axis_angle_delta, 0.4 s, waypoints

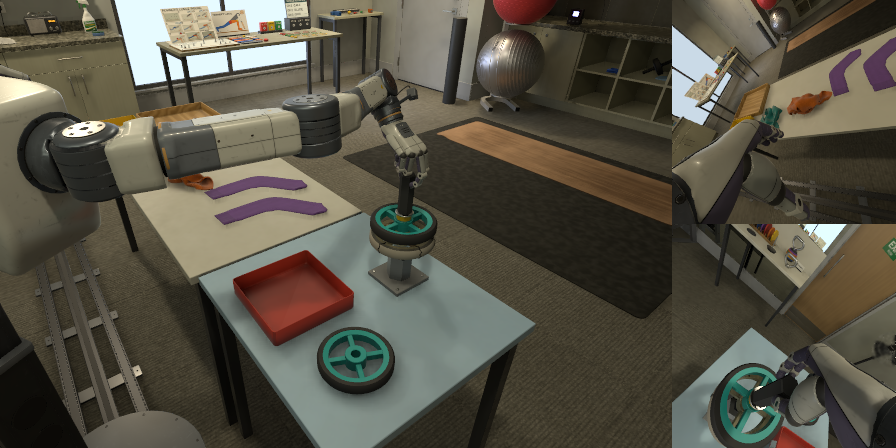R 594 -577 305, 0 0 -100, -46 -89 0, 24, tips 15 29 123, 24 65 124, 4 70 124, -10 40 61, -21 40 55. L 405 478 396, 0 0 -100, -100 0 0, 96, tips 15 12 123, 21 -106 124, 4 -106 125, -13 -107 122, -28 -104 102. Base. Camera -328 -791 765, 77 34 -54, 40 -92 0

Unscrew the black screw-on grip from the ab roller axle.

right position: 0.0 -0.1 0.0; rotation: 0.00 -0.01 1.00 39.4; gripper: 0.4; thumb: 0.5 3.7 -1.8; index: -0.3 -1.8 -0.6; middle: 0.1 -2.2 -0.9; ring: 0.0 0.0 -0.3; little: 0.0 0.0 -0.2
left position: 0.0 -0.2 0.1
base: 0.0 0.0 0.0
